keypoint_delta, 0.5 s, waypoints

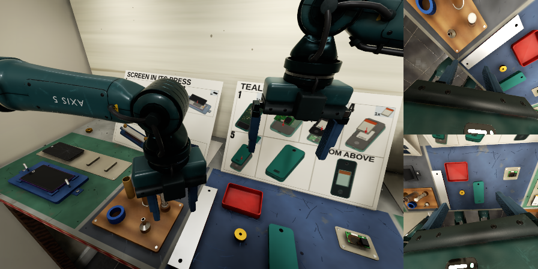R 154 190 266, 0 100 0, 98 0 -18, 110. L -52 298 219, -1 100 0, 96 1 28, 57. Base. Camera 417, 0 52 86, 100 0 0

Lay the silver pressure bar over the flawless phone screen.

R500500500 L536570532505499449500500550 B500500500
